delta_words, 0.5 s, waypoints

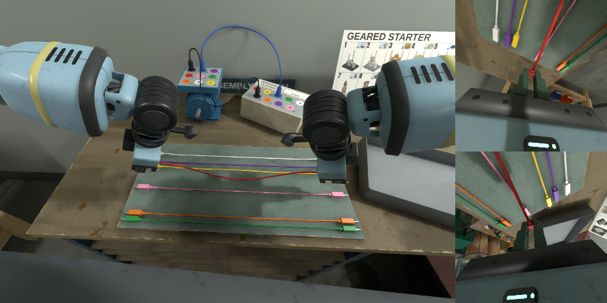R 260 398 252, 48 88 2, 26 -17 95, 11. L -210 391 278, -44 90 4, 14 11 -98, 11. Base. Camera 1349, 0 77 63, 100 0 0

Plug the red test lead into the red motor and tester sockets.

R left 43 up 39 away 115 tipaway 18 cw 17 tipleft 24 close 11 L right 15 up 64 away 134 tipaway 12 ccw 13 tipright 28 close 11 B500500500
